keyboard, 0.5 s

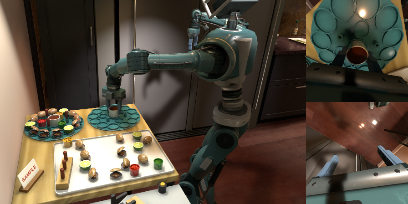R 287 413 1800, 0 100 0, -41 0 -91, 110. L -171 626 1219, 0 100 -1, 91 0 -42, 53. Base. Camera 671, 2 42 91, 100 -4 0

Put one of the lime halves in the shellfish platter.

L> f6 z12
